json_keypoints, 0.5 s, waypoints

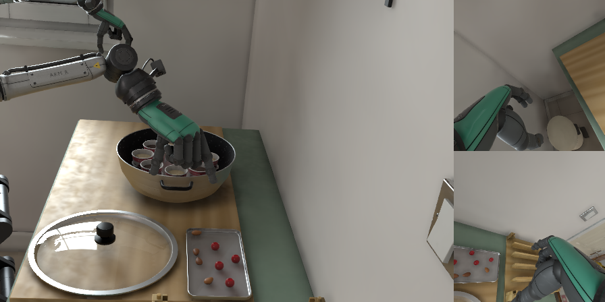R 442 -564 266, 7 -12 -99, 72 -68 14, 72, tips 15 -12 123, 15 105 124, 6 44 74, -10 40 66, -22 39 59. L 504 415 215, 0 0 -100, -100 1 0, 62, tips 15 -8 125, 24 -86 126, 7 -85 125, -10 -41 66, -21 -39 59. Base. Camera 147 -1441 744, 36 83 -42, 93 -35 9
{"right": {"points": [433.9, -549.3, 384.9, 409.2, -532.9, 259.9, 475.6, -595.2, 272.3], "thumb": [15.1, -12.3, 123.0], "index": [15.0, 105.4, 123.6], "middle": [6.0, 43.7, 74.3], "ring": [-9.7, 40.3, 65.8], "little": [-21.5, 39.4, 59.5]}, "left": {"points": [504.5, 415.4, 334.5, 463.5, 415.7, 214.5, 545.4, 415.1, 214.5], "thumb": [15.3, -8.4, 124.7], "index": [23.9, -85.7, 125.7], "middle": [6.7, -84.9, 125.5], "ring": [-10.2, -40.7, 65.6], "little": [-21.3, -39.3, 59.2]}, "base": [0.0, 0.0, 0.000]}

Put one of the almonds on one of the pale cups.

{"right": {"points": [448.2, -552.2, 339.9, 429.5, -538.7, 216.1, 482.3, -592.7, 225.6], "thumb": [15.1, -2.5, 124.6], "index": [15.0, 89.4, 123.5], "middle": [6.0, 43.7, 74.2], "ring": [-9.8, 40.6, 65.6], "little": [-20.7, 38.7, 59.2]}, "left": {"points": [504.5, 415.4, 334.5, 463.5, 415.8, 214.5, 545.3, 415.2, 214.5], "thumb": [15.2, -8.7, 124.7], "index": [23.8, -85.8, 125.7], "middle": [6.6, -84.3, 125.5], "ring": [-10.3, -40.8, 64.9], "little": [-21.7, -39.2, 59.3]}, "base": [0.1, 0.1, 0.000]}
